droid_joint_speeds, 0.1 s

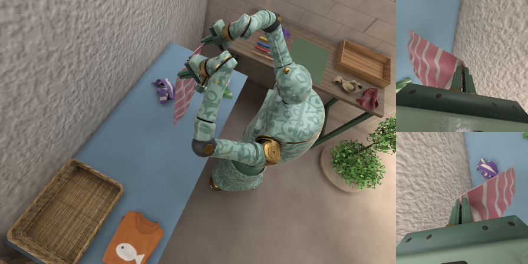R joints 141 22 -86 91 120 -113 17, 548 -75 529, 74 -2 -67, -67 1 -74, 3. L joints 121 30 -58 98 122 -139 21, 549 156 531, 74 -2 -67, 67 -1 74, 4. Torso joints 275. Base. Camera 325 658 1148, 8 -43 -90, -90 -42 12

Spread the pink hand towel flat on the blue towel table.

[0.00, 0.03, 0.00, 0.02, 0.00, 0.00, 0.00, 1.00, 0.02, -0.03, -0.02, -0.01, 0.00, 0.00, 0.01, 1.00, 0.000, 0.026, 0.277, -0.01]
